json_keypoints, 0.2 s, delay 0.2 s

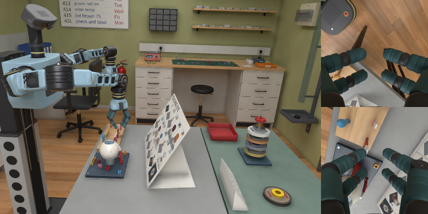R 470 -120 136, -1 -3 -100, 89 45 -2, 23, tips 19 -20 131, 19 20 131, -19 20 131, -19 -20 131. L 335 343 202, 0 0 -100, 64 77 0, 20, tips 19 18 109, 19 -18 109, -19 -18 109, -19 18 109. Base. Camera 684 -1222 638, -1 94 -34, 100 3 3
{"right": {"points": [470.7, -116.2, 256.1, 450.5, -129.4, 136.6, 489.3, -109.9, 135.8], "thumb": [18.5, -19.5, 130.9], "index": [18.6, 20.0, 131.3], "middle": [-18.6, 20.0, 131.0], "ring": [-18.6, -20.0, 130.9]}, "left": {"points": [335.2, 342.8, 321.8, 347.9, 358.7, 201.9, 322.4, 328.0, 201.8], "thumb": [18.6, 18.4, 109.0], "index": [18.6, -17.8, 108.8], "middle": [-18.6, -17.9, 109.0], "ring": [-18.6, 17.9, 109.0]}, "base": [0.0, 0.0, 0.000]}

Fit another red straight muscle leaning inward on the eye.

{"right": {"points": [438.9, -52.5, 249.4, 433.7, -74.5, 129.6, 443.8, -32.5, 129.2], "thumb": [18.5, -19.6, 130.9], "index": [18.6, 20.0, 131.1], "middle": [-18.6, 20.1, 130.9], "ring": [-18.6, -19.5, 130.9]}, "left": {"points": [335.2, 342.8, 321.7, 347.8, 358.8, 201.8, 322.2, 328.0, 201.7], "thumb": [18.6, 17.8, 108.8], "index": [18.6, -17.5, 108.7], "middle": [-18.6, -17.8, 108.7], "ring": [-18.6, 17.4, 108.7]}, "base": [0.3, -0.3, 0.000]}
